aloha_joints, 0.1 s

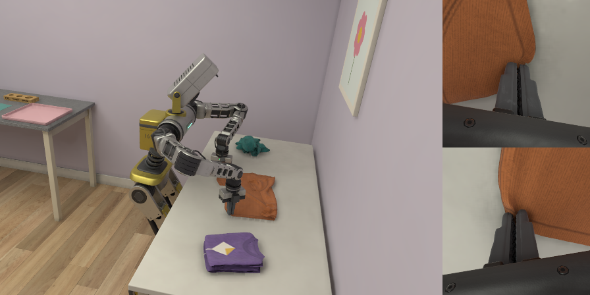R joints 104 56 -125 115 -93 65 -67, 387 -248 794, 1 0 -100, 82 57 1, 3. L joints 89 30 -109 130 -104 75 12, 277 76 795, 1 -1 -100, -100 1 -1, 2. Torso joints 335. Base. Camera 514 -1608 1735, -13 90 -41, 98 18 8
[1.561, 0.516, -1.907, 2.276, -1.810, 1.315, 0.216, 0.02, 1.823, 0.976, -2.186, 2.014, -1.622, 1.136, -1.165, 0.03, 0.335, 0.000, 0.000, 0.000]

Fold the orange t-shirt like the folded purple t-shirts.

[1.562, 0.518, -1.905, 2.271, -1.800, 1.315, 0.206, 0.00, 1.818, 0.970, -2.187, 2.004, -1.613, 1.139, -1.162, 0.04, 0.335, 0.000, 0.000, 0.000]
